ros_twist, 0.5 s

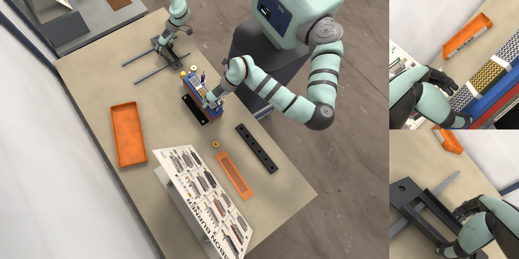R 510 -214 28, 0 0 -100, 100 6 0, 47, tips 11 10 105, 18 70 106, 3 70 105. L 510 174 133, 0 0 -100, -100 -6 0, 44, tips 13 -11 105, 17 -68 105, 3 -68 105. Base. Camera 782 453 940, -18 -26 -95, -85 52 2

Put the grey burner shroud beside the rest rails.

right_twist: {linear: {x: 0.000, y: -0.002, z: -0.002}, angular: {x: 0.00, y: 0.00, z: 0.00}}
right_gripper: {position: 0.051}
right_thumb: {thumb_x: -0.002, thumb_y: -0.045, thumb_z: 0.007}
right_index: {index_x: 0.002, index_y: 0.031, index_z: 0.003}
right_middle: {middle_x: -0.001, middle_y: 0.021, middle_z: 0.002}
left_twist: {linear: {x: 0.000, y: 0.000, z: 0.000}, angular: {x: 0.00, y: 0.00, z: 0.00}}
left_gripper: {position: 0.030}
left_thumb: {thumb_x: 0.000, thumb_y: -0.014, thumb_z: 0.000}
left_index: {index_x: 0.000, index_y: 0.014, index_z: 0.000}
left_middle: {middle_x: 0.000, middle_y: 0.017, middle_z: 0.000}
cmd_vel: {linear: {x: 0.000, y: 0.000}, angular: {z: 0.000}}
